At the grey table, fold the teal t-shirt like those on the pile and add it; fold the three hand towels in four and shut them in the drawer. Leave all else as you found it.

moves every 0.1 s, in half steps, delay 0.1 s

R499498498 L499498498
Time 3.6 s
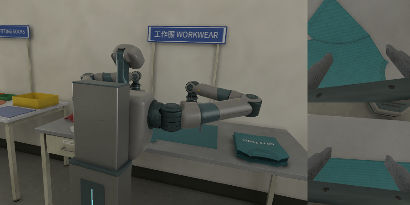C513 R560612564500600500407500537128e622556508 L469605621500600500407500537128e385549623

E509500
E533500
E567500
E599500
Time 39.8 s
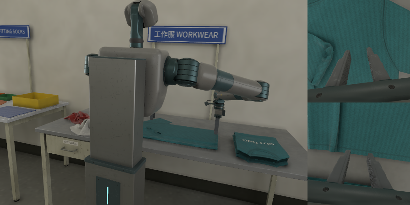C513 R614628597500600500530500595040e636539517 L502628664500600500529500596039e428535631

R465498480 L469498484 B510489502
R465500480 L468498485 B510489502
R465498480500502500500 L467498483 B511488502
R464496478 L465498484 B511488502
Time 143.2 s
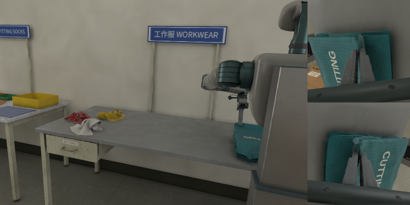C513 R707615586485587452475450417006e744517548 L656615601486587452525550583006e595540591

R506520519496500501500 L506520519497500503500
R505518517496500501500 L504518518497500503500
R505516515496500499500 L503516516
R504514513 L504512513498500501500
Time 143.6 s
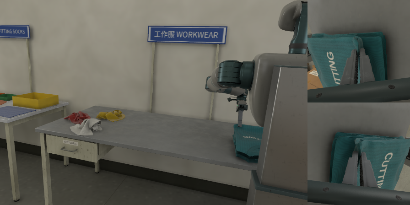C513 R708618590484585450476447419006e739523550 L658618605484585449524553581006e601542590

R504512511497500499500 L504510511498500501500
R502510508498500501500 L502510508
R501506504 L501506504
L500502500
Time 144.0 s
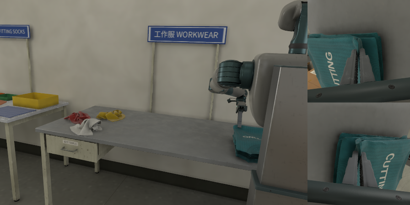C513 R708621592484584448476446420006e736527551 L658621608484584448524554581006e605543589

hold
hold
L499498496498500501500
hold
R501500497 L499498498
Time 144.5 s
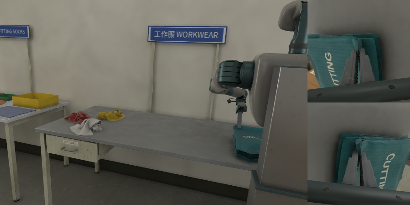C513 R708621592484584448476446420006e735527551 L658621608484584448524554580006e606543588

R502502499498500501500 L500502500
R503506501 L501506502498500501500
R501510504496500501500 L501510504
R502514506 L502512506496500501500
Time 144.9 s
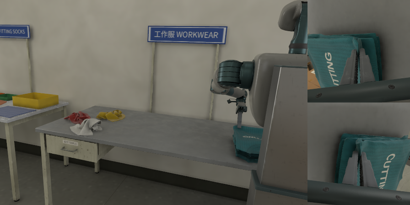C513 R709622593484584448476445420006e733530551 L658622608484583447524555580006e608544588

R502514508496500501500 L502514508
R502514506 L501514508
R503512503 L501512504498502501500
R502508499497500499500 L499508503
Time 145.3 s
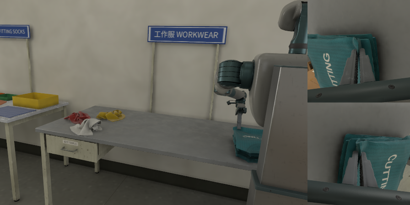C513 R709625595483582446476443421006e727536552 L659625610484582446524557579006e615546585

R501504497 L499504498
hold
hold
hold
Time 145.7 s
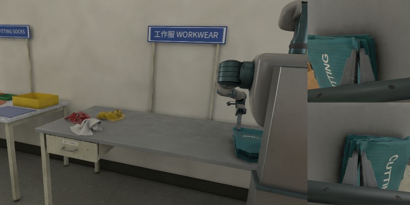C513 R709626596483582445476443422006e724539553 L659626611483582445524557578006e618546584

hold
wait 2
R499496492
L498498492
R501496491
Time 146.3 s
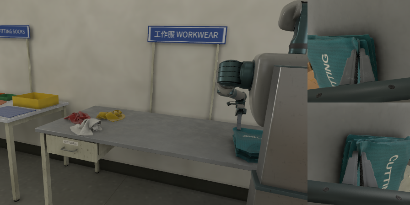C513 R709626595484582445476443422006e724538553 L659626611483582445524557578006e617546585

hold
hold
hold
R500498494501500502510 L496498495500498500510
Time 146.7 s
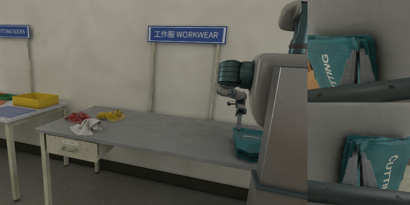C513 R710626595483582445476443422006e725538552 L659626611483582445524557578006e617546585

hold
hold
R498496492
L498496494
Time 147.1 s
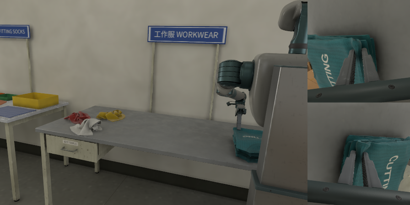C513 R710626595483582445476443422016e725538552 L659626611483582445524557578016e616546585

hold
hold
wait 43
R500498494500500500510 L498496494500500500510
hold
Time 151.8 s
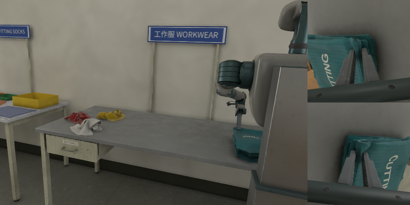C513 R710626595483582445476443422016e725538552 L659626611483582445523557578017e617546585

hold
hold
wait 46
R499496496502500499500 L497498499502500499500
R501494504506500498500 L500496506506500498500
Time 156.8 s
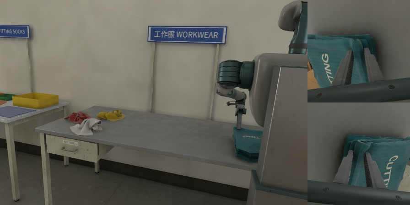C513 R710626595483582445476442422026e725538552 L659626611483582445523557578026e617546585

R505492515511500496503 L503492516511500496503
R510488524517500495500 L508488525515500495500
R512484530521500493503 L510484530521500493505
R511478528525500492500 L510478530525500492500
